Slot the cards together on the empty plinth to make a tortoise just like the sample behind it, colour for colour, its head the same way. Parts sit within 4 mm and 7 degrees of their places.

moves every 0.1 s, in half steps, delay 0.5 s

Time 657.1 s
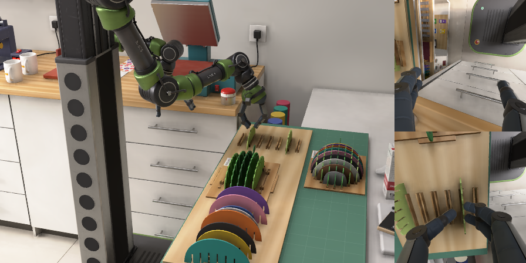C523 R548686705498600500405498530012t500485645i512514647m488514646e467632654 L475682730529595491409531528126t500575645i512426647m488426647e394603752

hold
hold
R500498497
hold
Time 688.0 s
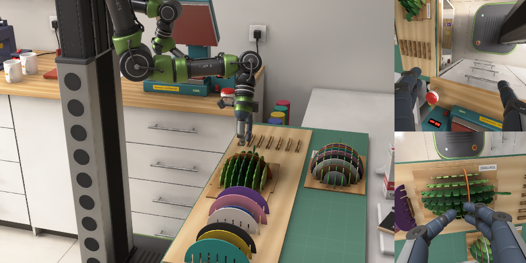C523 R533668624502600509529491595013t500485645i512514646m488514647e451604628 L475644730529595491409531528126t500575645i512426647m488426647e394565752

R472536351492502501500
R472536351
R472536351492502501500
R474534355
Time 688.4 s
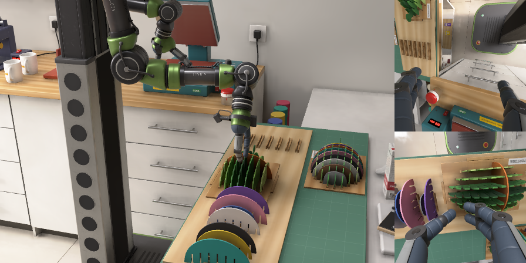C523 R529673601501600506529493596013t500484645i512514646m488514647e448604625 L475644730529595491409531528126t500575645i512426647m488426647e394565752

R477530375493500500500
R482522401494500501500
R489514439
R494506468
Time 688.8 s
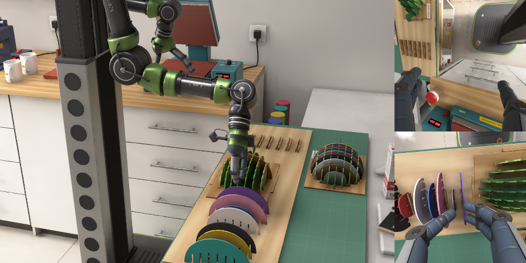C523 R524678578501600504530496595013t500484645i512514646m488514647e450604621 L475644730529595491409531528126t500575645i512426647m488426647e394565752

hold
hold
hold
hold
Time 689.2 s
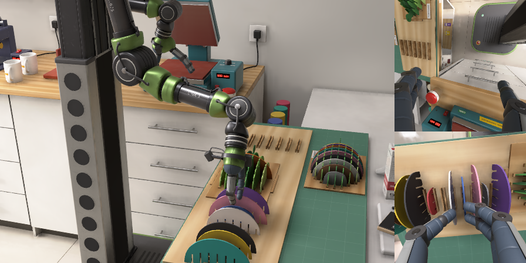C523 R521682561500600501530499595013t500484645i512514646m488514647e454603617 L475644730529595491409531528126t500575645i512426647m488426647e394565752

R500512503498500499500
R500524503497500500500
R500532503
R499530502
R499520502
